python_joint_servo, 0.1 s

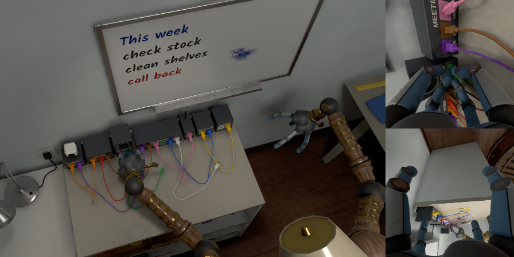R joints 60 57 -68 77 81 -91 -115, 743 -405 94, 9 49 -86, -59 73 36, 195, tips 0 -110 179, 109 0 179, 0 109 179, -109 0 179. L joints -31 28 62 96 8 -66 3, 863 364 57, 81 -4 -59, -46 -68 -58, 0, tips 0 16 177, 8 4 172, -2 -4 171, -17 -4 177. Torso joints 298. Base. Camera 67 357 1755, 44 -17 -88, -29 -96 4
right.servo_j([1.055, 1.000, -1.181, 1.351, 1.417, -1.594, -2.009])
right.gripper.move(0.195)
right.move_thumb(0.000, -0.110, 0.179)
right.move_index(0.109, 0.000, 0.179)
right.move_middle(0.000, 0.109, 0.179)
right.move_ring(-0.109, 0.000, 0.179)
left.servo_j([-0.541, 0.497, 1.078, 1.674, 0.140, -1.151, 0.054])
left.gripper.move(0.000)
left.move_thumb(0.000, 0.016, 0.177)
left.move_index(0.008, 0.004, 0.172)
left.move_middle(-0.002, -0.004, 0.171)
left.move_ring(-0.017, -0.004, 0.177)
torso.move(0.298)
base.move(0.000, 0.000, 0.000)

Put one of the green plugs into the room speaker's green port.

right.servo_j([1.053, 1.001, -1.181, 1.349, 1.417, -1.593, -2.010])
left.servo_j([-0.533, 0.504, 1.073, 1.655, 0.143, -1.142, 0.045])
left.move_thumb(0.000, -0.003, 0.165)
left.move_index(-0.011, 0.000, 0.158)
left.move_middle(0.000, 0.014, 0.158)
left.move_ring(0.013, 0.000, 0.156)
